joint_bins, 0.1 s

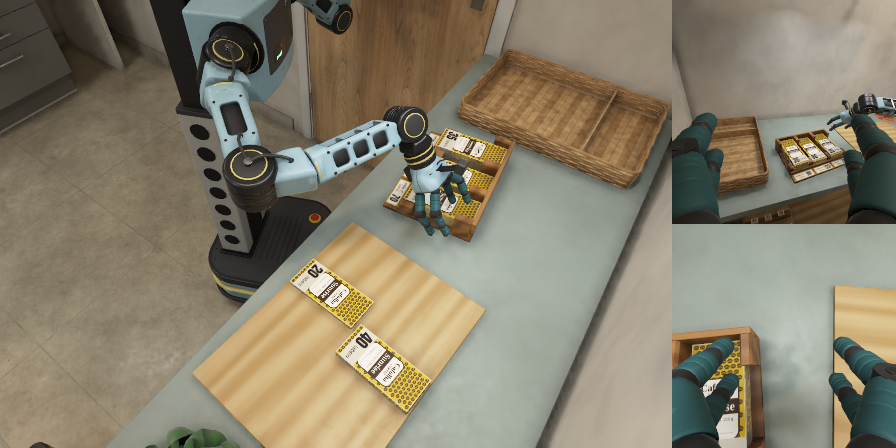R joints 67 64 -68 109 -131 79 -23, 568 -334 934, 54 -21 -82, -38 -93 -1, 86, tips 19 -51 131, 19 51 131, -19 51 131, -19 -51 131. L joints 18 32 52 143 -80 91 -88, 355 273 1227, 75 -66 -7, -65 -75 5, 112, tips 19 66 131, 19 -66 131, -19 -66 131, -19 66 131. Torso joints 656. Base. Camera 471 -986 1687, -13 60 -79, 98 22 0

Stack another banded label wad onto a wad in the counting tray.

125 140 130 127 134 118 119 197 128 128 128 128 128 128 128 128 128 128 128 128 128 128 128 128 128 128 128 255 128 128 128 128 128 128 128 128 128 128 128 128 128 128 128 128
